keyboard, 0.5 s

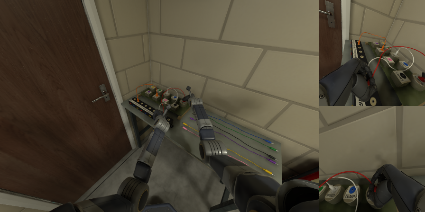R 207 540 718, -50 62 61, 77 -1 64, 0, tips 19 38 105, 19 51 107, 7 45 63, -10 42 56, -22 42 51. L 36 566 562, 51 61 60, 76 1 -65, 0, tips 19 -38 104, 19 -52 107, 7 -45 63, -10 -42 56, -22 -42 51. Base. Camera 626, 0 66 75, 100 0 0

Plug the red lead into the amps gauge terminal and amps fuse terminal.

R> d6 r22 s5 i1 z12 thumb -1 -16 5 index -3 18 4 middle -1 -1 7 ring 0 -1 10 little 1 -2 7 L> a5 r21 s6 i1 z12 thumb -1 15 4 index -3 -19 4 middle -1 0 8 ring 1 1 7 little 0 1 6
